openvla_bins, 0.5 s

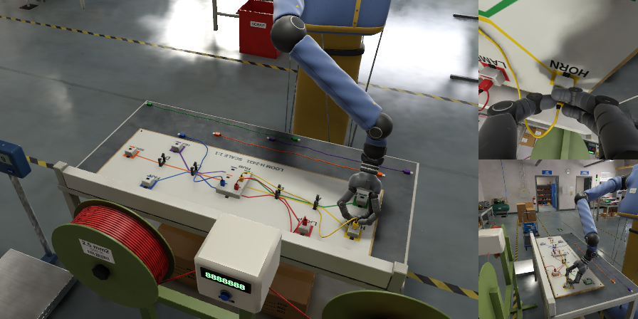R 402 217 1472, -25 97 5, 97 25 -6, 0, tips 0 -13 161, 15 -2 157, -15 17 162. Base. Camera 1184, 0 -76 -64

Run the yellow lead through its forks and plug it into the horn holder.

127 132 130 141 136 123 0 128 130 127 128 127 127 128 126 127 128 128 128
